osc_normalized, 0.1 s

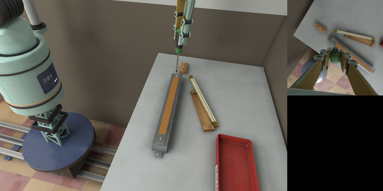R 762 79 248, 0 0 -100, 49 -87 0, 32. Camera 815 -641 600, -20 70 -68, 96 27 -1

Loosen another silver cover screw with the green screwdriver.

[0.001, 0.024, -0.016, 0.002, 0.003, -0.082, 1.00]
